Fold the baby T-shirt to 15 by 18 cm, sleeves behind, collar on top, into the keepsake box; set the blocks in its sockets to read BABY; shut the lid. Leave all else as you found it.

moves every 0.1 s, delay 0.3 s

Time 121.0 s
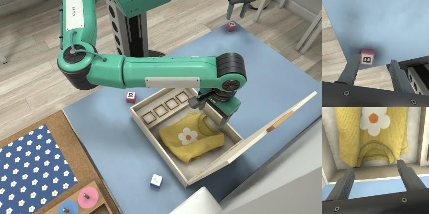C558 R541657340499600500436499577076e448608352 L581657468500600499402500479052e629595546

L500502502500499500500
hold
hold
hold
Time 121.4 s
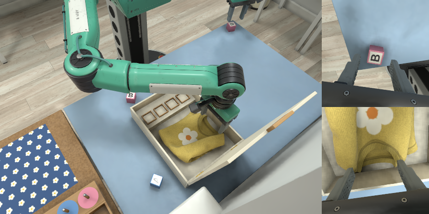C558 R543665340500600500441500581076e450613352 L584662472500600500403500474052e626599554

hold
R498499499 L498499499
R497499499 L497499499
hold
hold
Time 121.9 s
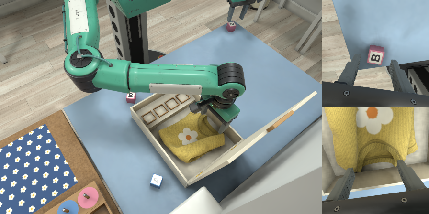C558 R543665340500600500441500581076e450613352 L584662472500600500404500473052e626599555

L499499500
hold
R499501500500500500514
R499504500
R499508500
R499511500
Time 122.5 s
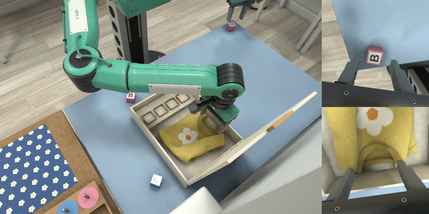C558 R542665339500600500441500581076e449613352 L583662472500600500404500474052e626599554

R500513500
R500514501
R499512501
R499509500
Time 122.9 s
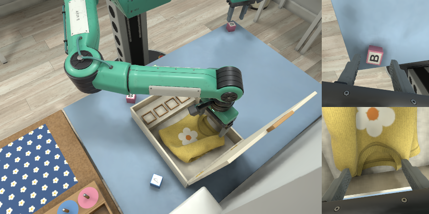C558 R542668339500600500441500581090e449614352 L583662472500600500404500474052e626599554

R499505500
hold
hold
hold
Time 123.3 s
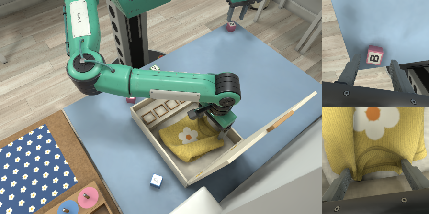C558 R543674339500600500441500581090e450617353 L583662472500600500404500474052e626599554

R499500500
hold
R499501500
R499501500
R499501501
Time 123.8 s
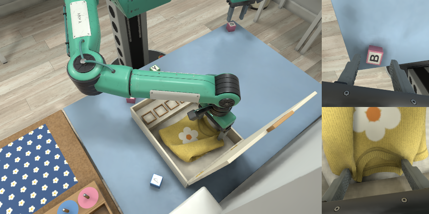C558 R543674339500600500441500581090e450617353 L583662472500600500404500474052e626599554

R498501501
R498501500501500500500
R499500500
hold
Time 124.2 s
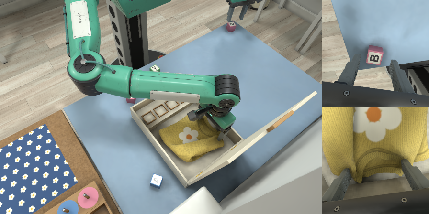C558 R543675339500600499441500581090e450617353 L583662472500600500404500474052e626599554

hold
hold
R497500501
R495501501
R494501502
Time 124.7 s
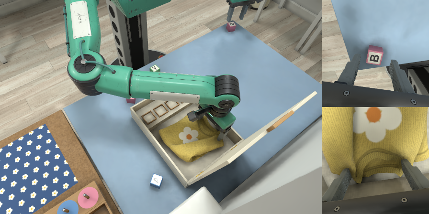C558 R543675339500600500441500581090e450618353 L583662472500600500404500474052e626599554

R493500503
R493501502
R493501502500500500500
hold
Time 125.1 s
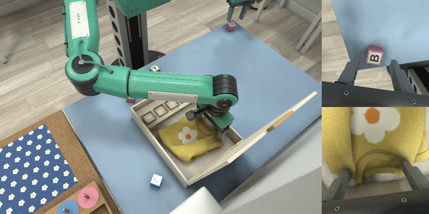C558 R541675340500600500441500581090e449618353 L583662472500600500404500474052e626599554

R496501501
hold
hold
hold
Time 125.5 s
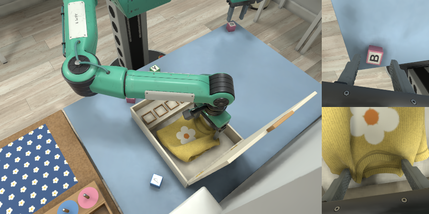C558 R539675340500600500441500581090e446618352 L583662472500600500404500474052e626599554

R498493501
R498486501
R498478500
R498473501501501500500
R494469503501503500500
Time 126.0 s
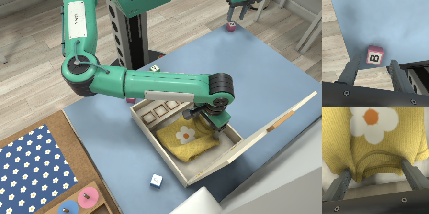C558 R539674341500600500441500581090e446617352 L583662472500600500404500474052e626599554

R489469504500504500500
R485474505500504500500
R482480506500505500500
R480486507500506500500
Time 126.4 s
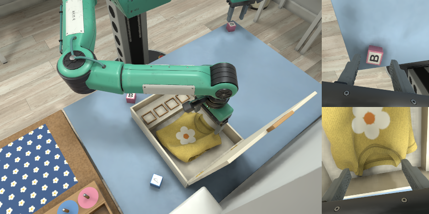C558 R538663341500600501443499582090e445612351 L583662472500600500404500474052e626599554

R479489507500507500500
R477492508500508500500
R475493510500508500500
R473493511501507501500
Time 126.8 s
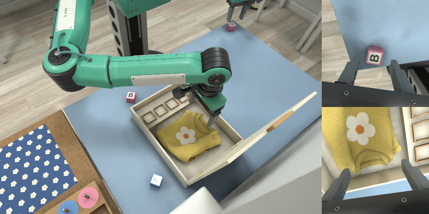C558 R531654343500600500450500586090e438609350 L583662472500600500404500474052e626599554

R471494511501507501500
R468496512500508500500
R467497513500508500500
R473498511500506500500
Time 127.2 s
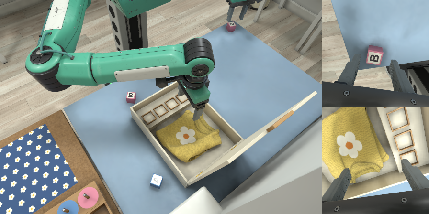C558 R520651347500600500460500592090e428608350 L583662472500600500404500474052e626599554

R480499508500504500500
R489499504
hold
hold
